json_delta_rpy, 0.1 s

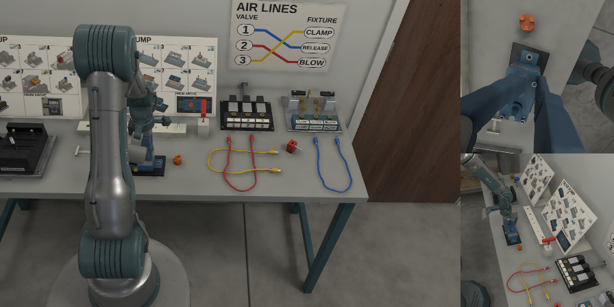R 469 135 942, -1 -1 -100, -96 -29 2, 16. Camera -329 -312 1928, 66 14 -73, 27 -96 6

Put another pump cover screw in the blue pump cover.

{"arm": {"position": {"x": -0.7, "y": -0.6, "z": 7.0}}}
